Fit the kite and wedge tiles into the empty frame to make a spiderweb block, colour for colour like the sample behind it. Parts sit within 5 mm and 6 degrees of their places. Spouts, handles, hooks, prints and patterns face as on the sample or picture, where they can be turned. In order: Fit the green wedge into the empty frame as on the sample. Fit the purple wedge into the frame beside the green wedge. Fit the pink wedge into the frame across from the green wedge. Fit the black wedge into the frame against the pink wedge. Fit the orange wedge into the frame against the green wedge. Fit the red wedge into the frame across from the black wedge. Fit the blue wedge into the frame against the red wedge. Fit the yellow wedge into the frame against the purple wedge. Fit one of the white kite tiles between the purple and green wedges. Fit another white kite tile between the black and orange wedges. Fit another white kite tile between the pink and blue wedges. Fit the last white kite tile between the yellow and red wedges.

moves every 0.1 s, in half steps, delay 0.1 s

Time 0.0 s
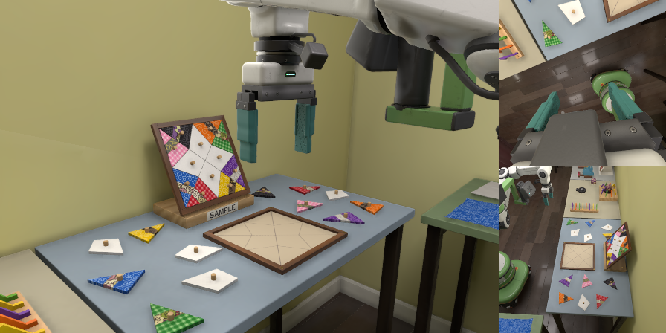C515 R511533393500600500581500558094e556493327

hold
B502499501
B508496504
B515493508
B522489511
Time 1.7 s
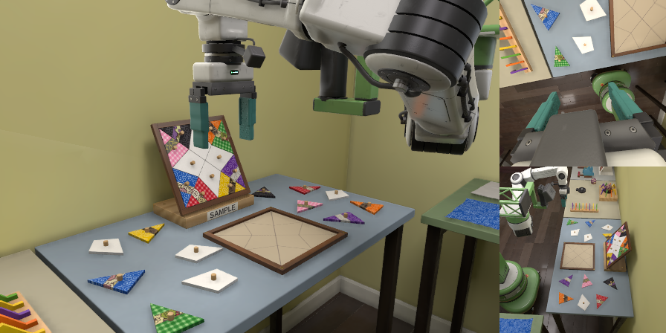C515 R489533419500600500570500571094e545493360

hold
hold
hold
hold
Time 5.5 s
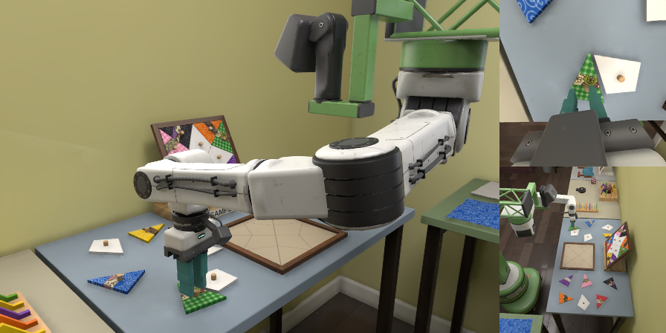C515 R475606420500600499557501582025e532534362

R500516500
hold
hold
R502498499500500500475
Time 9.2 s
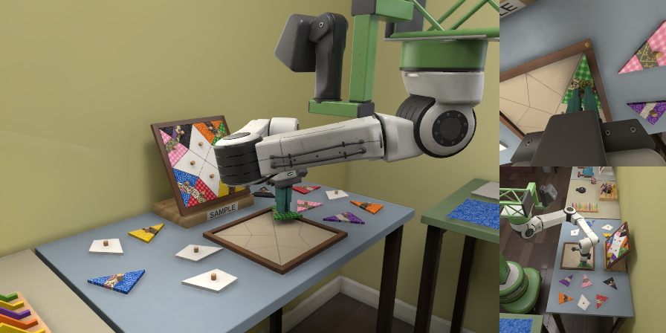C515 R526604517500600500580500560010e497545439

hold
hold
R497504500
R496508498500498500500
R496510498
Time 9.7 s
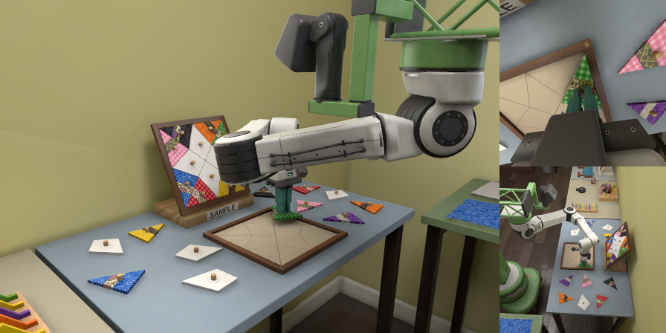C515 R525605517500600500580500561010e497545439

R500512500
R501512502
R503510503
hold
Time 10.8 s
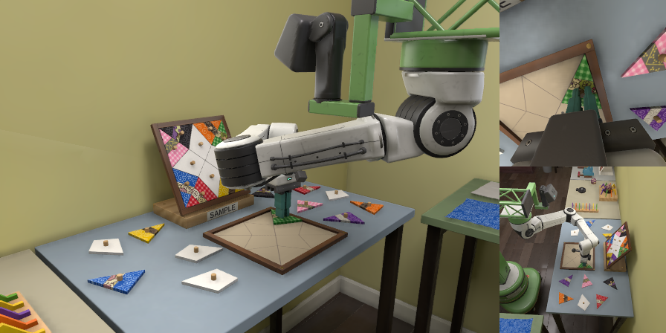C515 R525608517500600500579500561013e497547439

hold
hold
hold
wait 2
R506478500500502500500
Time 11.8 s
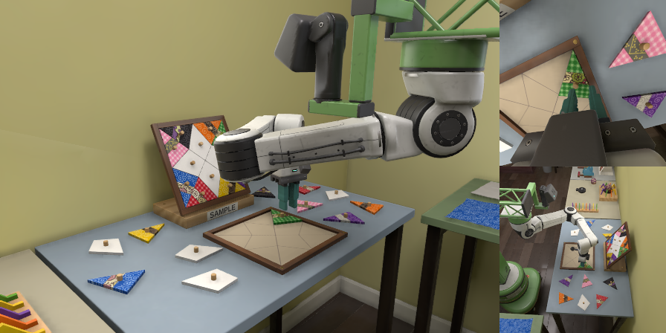C515 R533600518500600500589500546025e497543444

R604490507500568500500e508488570
R610500507500570500500e513494579
R610500507500570500500
R604502507500566500500
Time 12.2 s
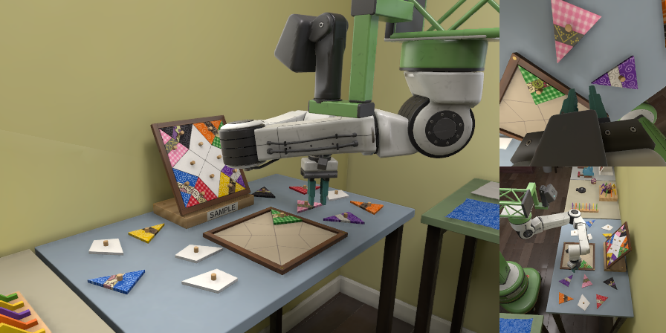C515 R556599519499600500600501497025e499541460

R596506506499560498500
R571516505499544498500
R545522503500528500500
R521516500502514499500
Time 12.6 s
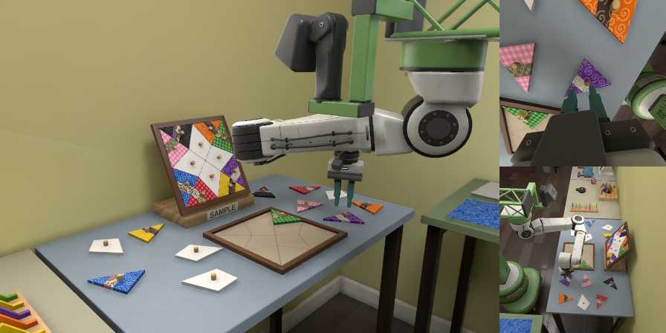C515 R571602520499600500593500464025e504543473

hold
R500500500
hold
hold
hold
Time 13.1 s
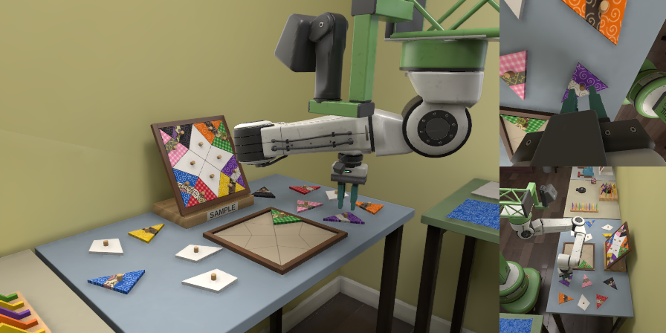C515 R573603520500600500592500462025e504544473

R498512501
R498524501
R498530501
R500526500
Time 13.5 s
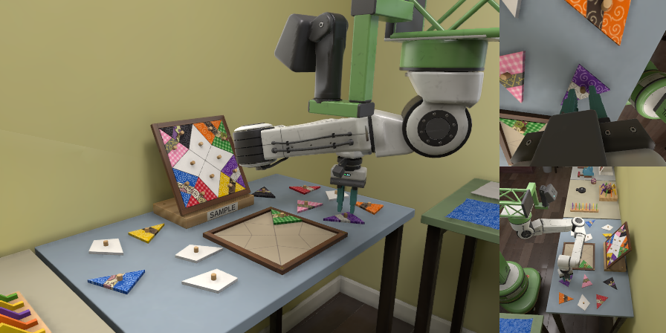C515 R572607520500600500592500462025e505546473

R500516500
hold
hold
R500500500500500500475
Re500492503
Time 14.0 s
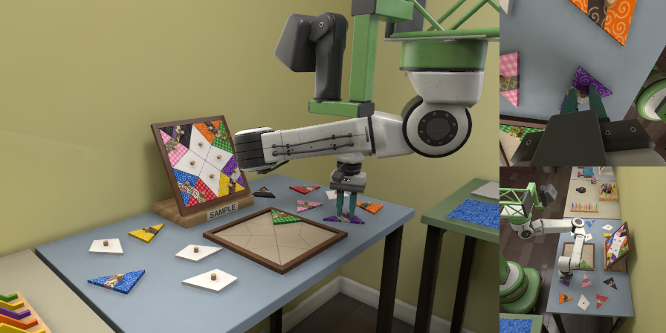C515 R572609521500600500592500462025e505548472

hold
hold
hold
hold
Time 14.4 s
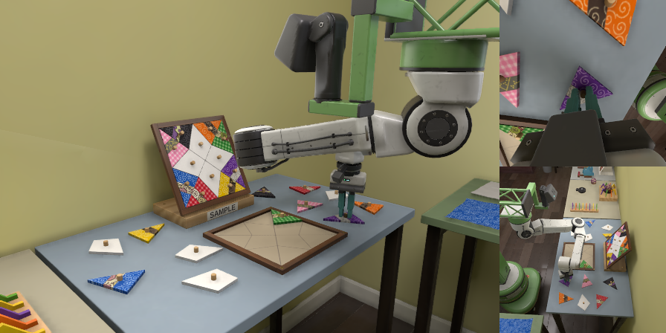C515 R572609521500600500592500462011e505547473

hold
hold
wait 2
R499480498500496500500
R496460495500488500500
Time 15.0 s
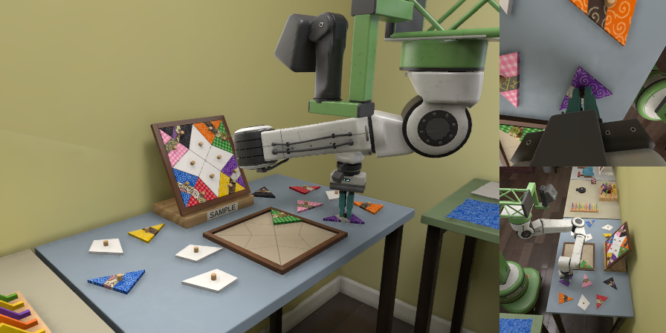C515 R572608520500600500593500463010e505546473

R488458489500468500500
R481466485500450500500
R477476480498438501500
R477484480498434501500e486498469
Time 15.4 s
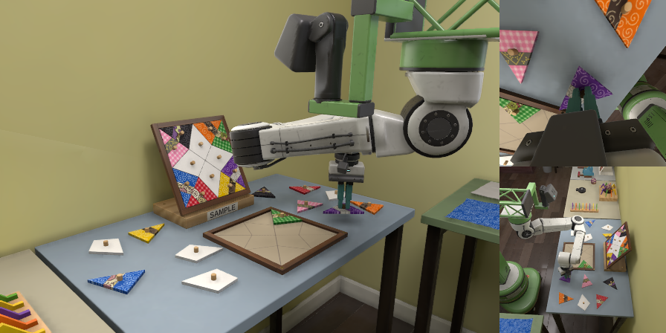C515 R569600517500600500600500494010e502544468

R474490480500432500500e490504464
R474494480500430500500e488510460
R476498479500430500500e491514460
R476500479500432500500e493512461
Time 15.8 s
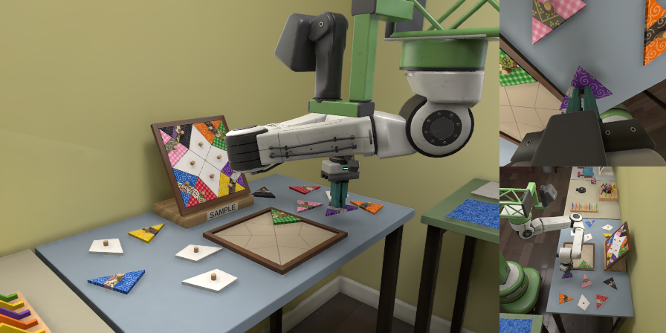C515 R563599513500600500590500544010e500546460

R474498480500432500500e491510460
R474498480500432500500
R476498479500432500500
R476500479500430500500
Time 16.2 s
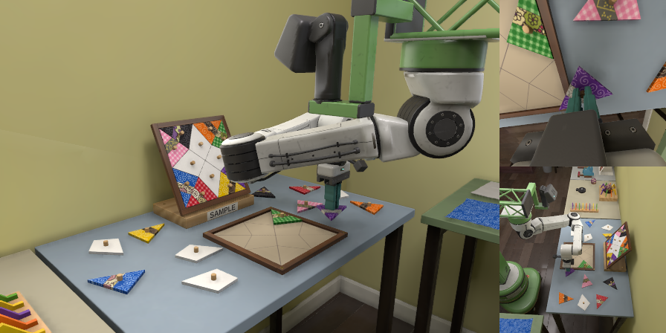C515 R558599509500600500558500582010e499549451

R476500479500430500500e497506460
R473500478498432501500e490480461
R473500478498432501500e490478461
R476502479500432500500e494496457
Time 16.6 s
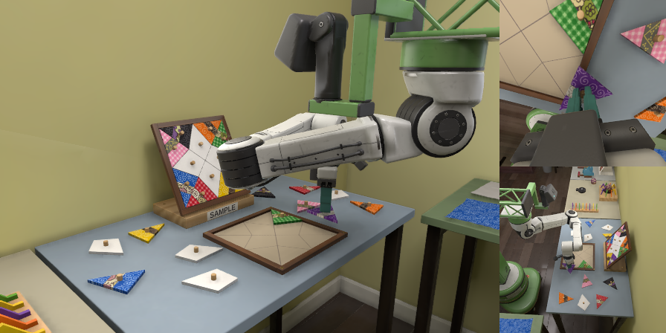C515 R552599504499600500511500599010e498547443

R476502479500432500500e500510457
R474504480500432500500e503516458
R476508481500434500500e504518459
R479512482500440500500e507520462
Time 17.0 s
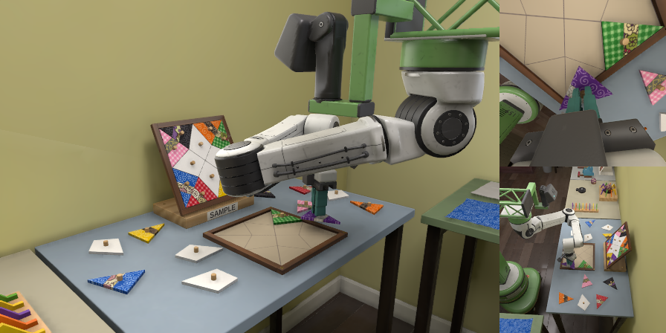C515 R547600500500600500462500593010e498550434

R485518486500454500500e506520471
R489522491500470500500
R496516495500486500500
R499504498
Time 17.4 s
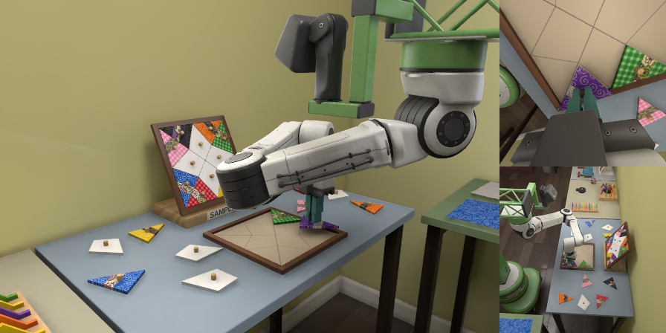C515 R545604498500600500441500581010e499554429

hold
hold
R500510500
R500518500
R501518502500498500500
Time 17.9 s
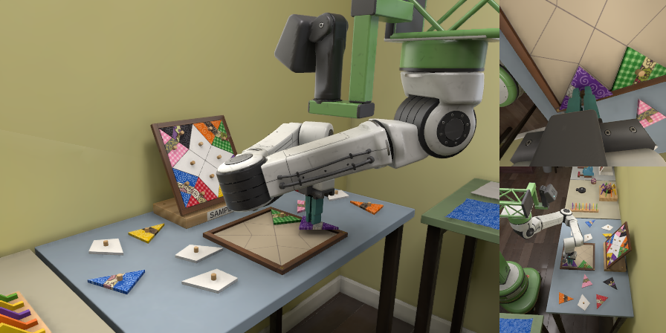C515 R544605498500600500441500581010e500555429

R503512503
hold
hold
R500500500
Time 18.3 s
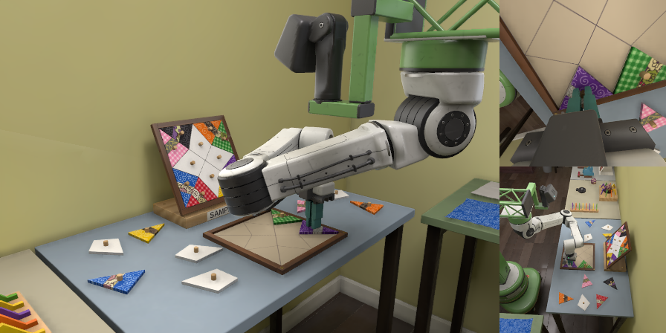C515 R545607498500600500440500580010e500556429

hold
hold
R500500500500500500515
hold
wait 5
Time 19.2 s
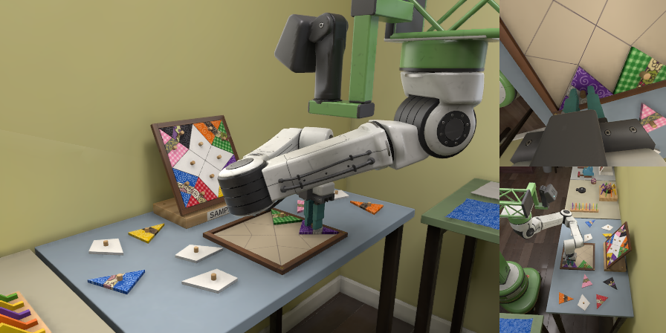C515 R545608498500600500440500580025e500556429

hold
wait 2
R501478504
R501460513
R502456541
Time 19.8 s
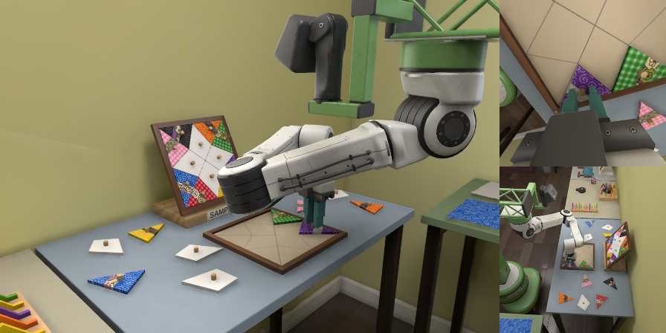C515 R545603499500600500440500580025e499555431

R502466572e493472583
R505480597
R506492607
R506500609
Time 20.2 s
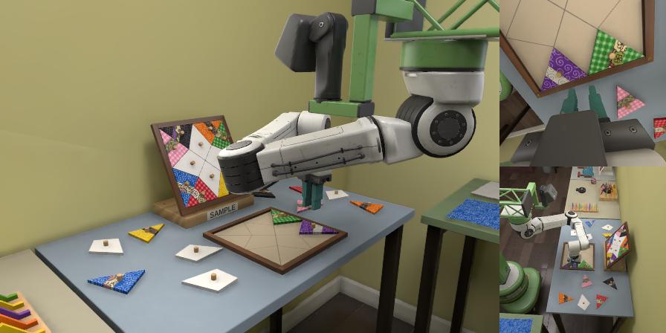C515 R546599518500600500440501580025e499551450

R504500611
R503502606e523488589
R502506597e523488578
R501516571e521500554
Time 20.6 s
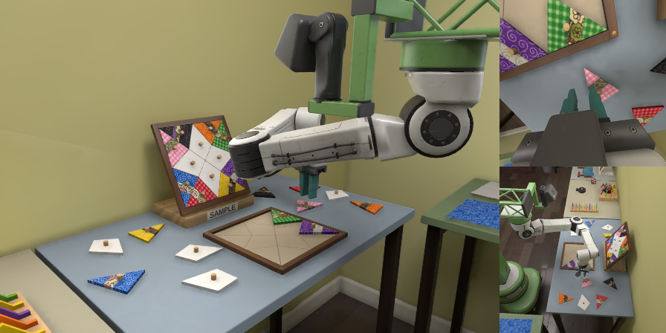C515 R546599540500600499440501580025e504549470

R501524544e516506534
R500518521
hold
hold
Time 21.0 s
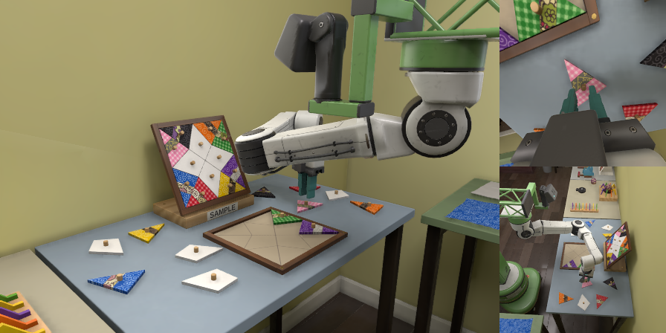C515 R547603546500600500440500580025e506550474

hold
R500512500
R498526501
R497530500
R499526498
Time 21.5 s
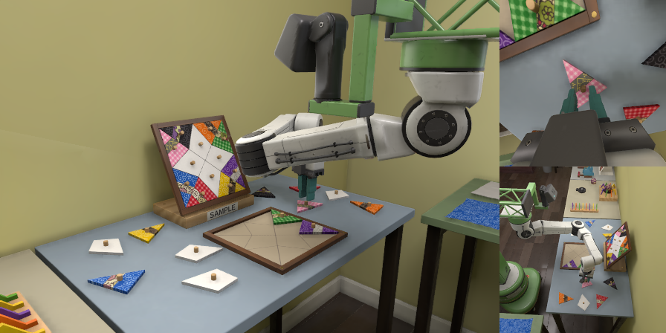C515 R546606546500600500440500580025e507552474

R502516499
hold
hold
R500500500500500500475
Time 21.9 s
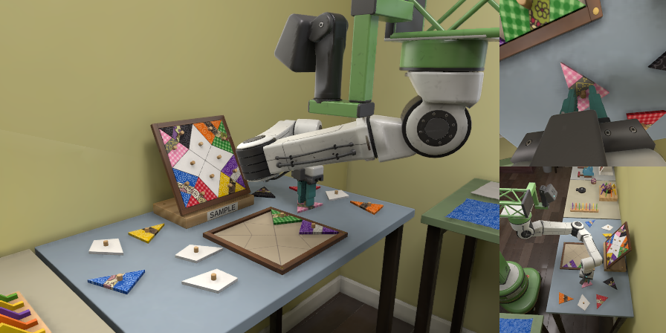C515 R546609546500600500440500580025e507553474

hold
hold
R500498500
hold
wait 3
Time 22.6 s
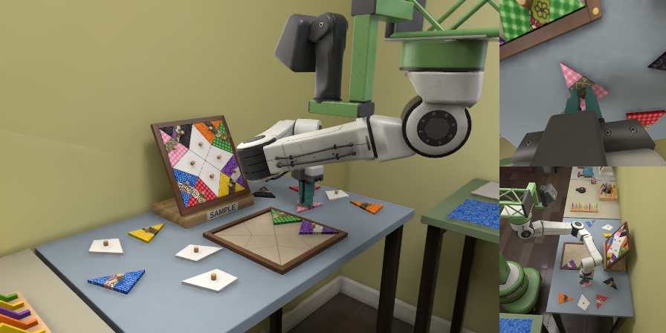C515 R546609546500600500440500580010e507553474

hold
hold
R499478498500502500500
R493458492500506500500
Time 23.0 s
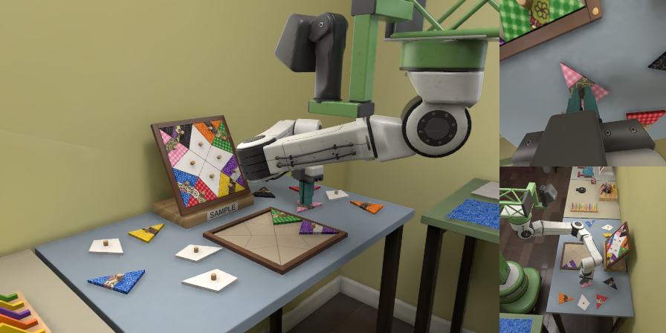C515 R546607546500600500440500580010e507553474

R475450469500520500500e478468469
R455458446500534500500e467468438
R437472428500546500500e464476414
R430490418500552500500e470486402
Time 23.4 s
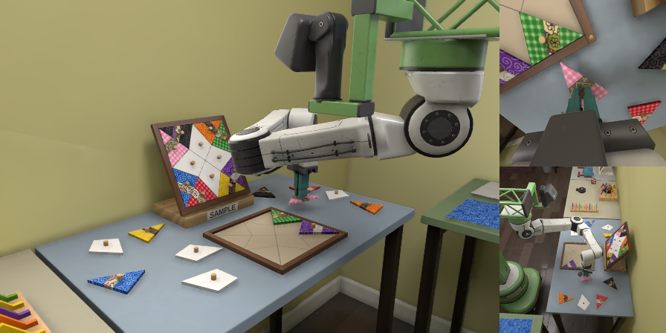C515 R538599536500600501460499592010e501547462

R428498415500556500500e474490392
R428500415498556501500e483492395
R426500413497556500500e490488397
R426500413497556500500e494484393
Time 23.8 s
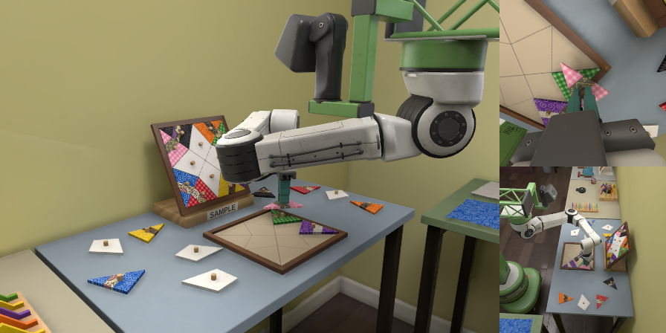C515 R522599518500600500500500600010e497545439

R428498415500556500500e501484395
R429498416500556500500e507482398
R426498416500556500500
R426500416498556501500
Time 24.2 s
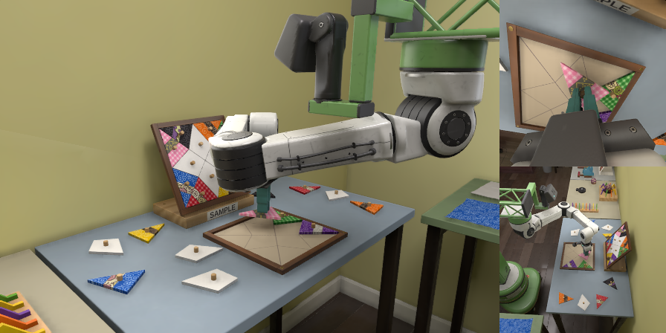C515 R507599500500600500539500592010e498541418

R430504418498554501500
R438510427500548500500e522492428
R454522447500536500500e517500450
R472528468500522500500e512506474
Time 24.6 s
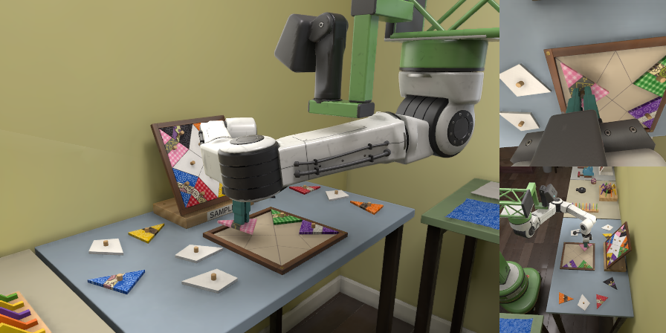C515 R494601485500600501568499574010e502541403

R490520485498510501500
R496506495
hold
hold
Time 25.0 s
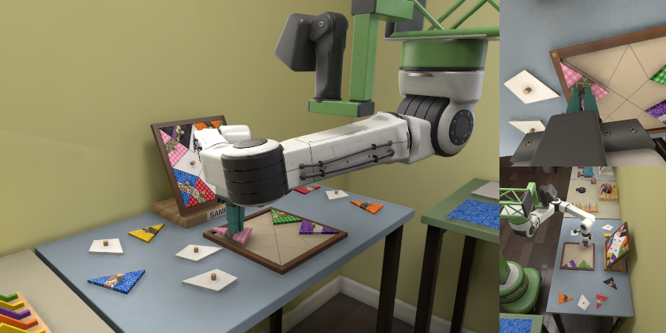C515 R492604483500600500571500571010e503541401

hold
R500510500
R500520500
R500518500
R497512500
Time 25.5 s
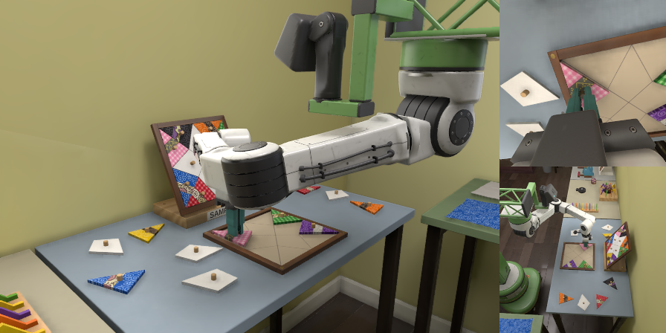C515 R492607483500600500571500571010e503543402

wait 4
R500500500500500500515
hold
hold
hold
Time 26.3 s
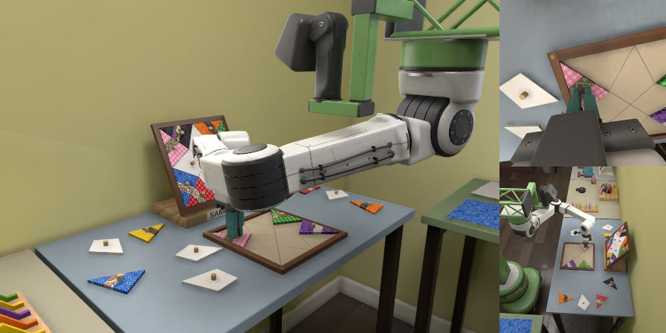C515 R492608483500600500571500571013e503543402

hold
hold
hold
hold
R500480503501500502500
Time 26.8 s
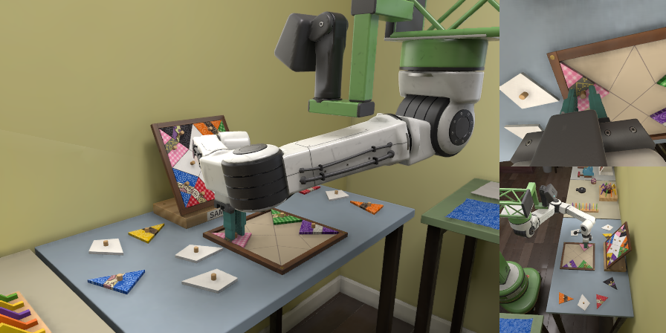C515 R492608483500600500571500571025e503543402

R502460511
R513456539503500503500
R525466568
R538480586503500503500e474490576
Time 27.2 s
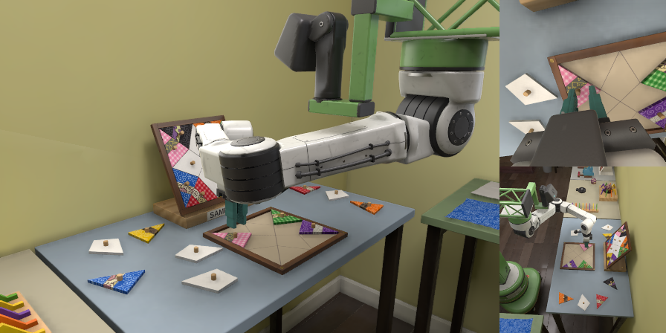C515 R494600491498600501571500571025e501540408

R546490592503500503500e476494585
R552498595504500502500e481500591
R555500596504500502500
R558500593503500503500
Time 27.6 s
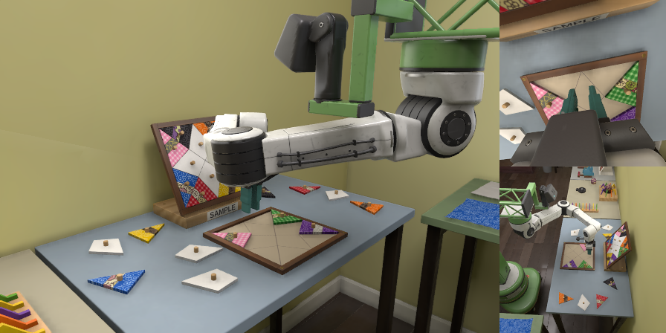C515 R505599511496600504571500571025e496540427

R559498592503500503500
R556500594503500503500e501498598
R555500596504500502500e508494603
R549498598504502502500
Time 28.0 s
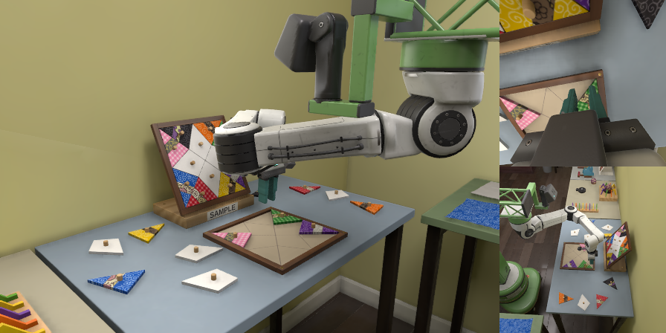C515 R517599531495600505571500571025e497540448

R542498599503502503500
R532500603503500503500
R520500605504500505500
R500498606e533490586
